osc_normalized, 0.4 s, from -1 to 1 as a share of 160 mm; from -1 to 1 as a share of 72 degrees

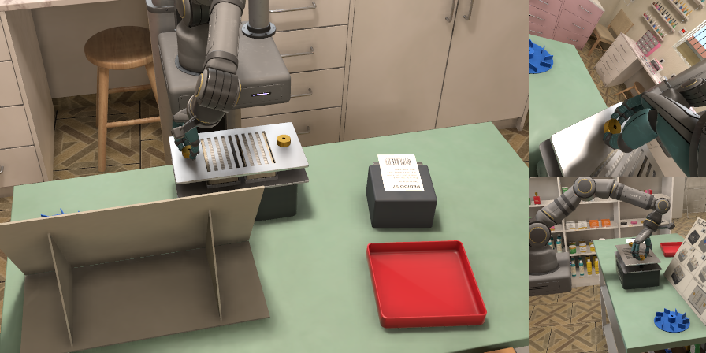R 472 -93 921, 0 0 -100, -93 -36 0, 22, tips 14 23 104, 20 57 104, 5 58 104. Base. Camera 1562 -179 1748, -75 16 -64, 21 98 0

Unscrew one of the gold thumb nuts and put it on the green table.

[0.001, -0.002, -0.002, 0.002, -0.001, 0.650, 0.85, -0.002, 0.029, -0.016, -0.003, -0.022, -0.004, 0.000, -0.026, -0.009, 0.000, 0.000, 0.000]
